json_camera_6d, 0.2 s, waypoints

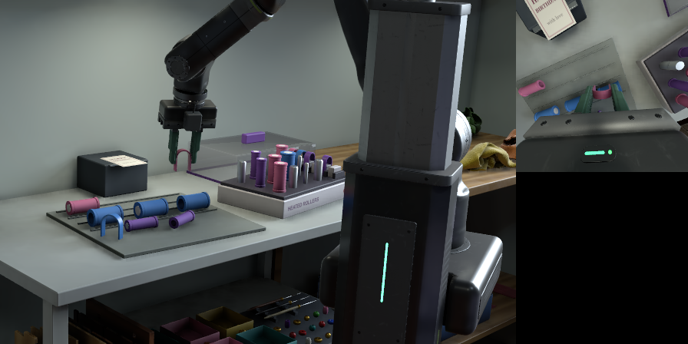R -157 -32 1788, -14 90 41, 92 -3 38, 33. Base. Camera 514, 6 -97 -23
{"arm": {"position": [-0.157, -0.032, 1.788], "rotation": [-0.360, -0.432, 0.827, 0.923, -0.035, 0.384], "gripper": 0.033}, "base": [0.000, 0.000, 0.000]}

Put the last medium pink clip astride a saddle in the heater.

{"arm": {"position": [-0.115, -0.051, 1.814], "rotation": [-0.425, -0.426, 0.799, 0.894, -0.060, 0.443], "gripper": 0.001}, "base": [0.000, 0.000, 0.000]}
